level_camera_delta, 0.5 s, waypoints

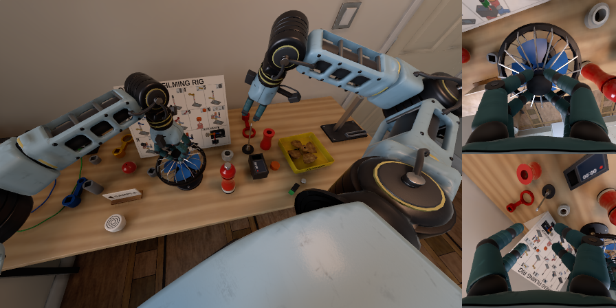R 73 312 404, -13 92 37, -41 29 -86, 45, tips 19 -31 131, 19 30 131, -19 30 131, -19 -30 131. L -180 413 299, 0 100 0, 100 0 -8, 13, tips 20 14 129, 19 -15 130, -19 -16 130, -19 16 130. Base. Head -31 54. Camera 1386, 0 81 58, 100 0 0

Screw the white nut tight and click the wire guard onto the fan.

R499500501500500500499t500500500i500500500m500500500r500500500 L500499500500500500487t498478489i500534479m500535479r500465479 B500500500
